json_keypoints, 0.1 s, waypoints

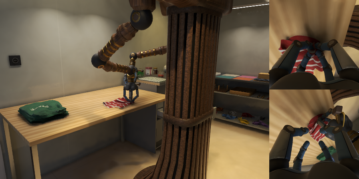R 638 -192 969, -22 40 -89, -6 91 42, 59, tips 0 -39 179, 39 0 179, 0 39 179, -39 0 179. L 538 -109 826, 0 0 -100, -76 -66 0, 9, tips 0 17 175, 13 2 172, 0 -12 172, -12 2 172. Base. Camera -684 1067 1319, 69 -69 -22, -71 -71 0
{"right": {"points": [664.4, -239.2, 1076.0, 640.5, -227.4, 952.5, 636.1, -155.6, 985.5], "thumb": [0.0, -39.3, 179.1], "index": [39.4, 0.1, 178.9], "middle": [0.0, 39.4, 179.2], "ring": [-39.4, 0.1, 178.7]}, "left": {"points": [537.7, -109.3, 946.1, 526.7, -118.4, 826.0, 548.9, -99.1, 826.1], "thumb": [0.0, 16.5, 174.6], "index": [12.7, 1.9, 172.1], "middle": [-0.4, -12.5, 172.0], "ring": [-12.1, 1.6, 172.1]}, "base": [0.0, 0.0, 0.000]}

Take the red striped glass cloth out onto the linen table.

{"right": {"points": [663.6, -240.0, 1076.3, 639.6, -228.2, 952.8, 635.2, -156.3, 986.0], "thumb": [0.0, -38.9, 179.1], "index": [38.9, 0.1, 178.8], "middle": [0.0, 38.8, 179.1], "ring": [-38.8, 0.1, 178.7]}, "left": {"points": [536.6, -110.4, 943.3, 529.2, -115.9, 823.2, 544.3, -102.8, 823.4], "thumb": [0.0, -5.4, 159.3], "index": [-16.9, -0.4, 149.8], "middle": [-0.3, 16.0, 150.1], "ring": [16.3, -0.5, 150.6]}, "base": [0.3, 0.0, 0.000]}
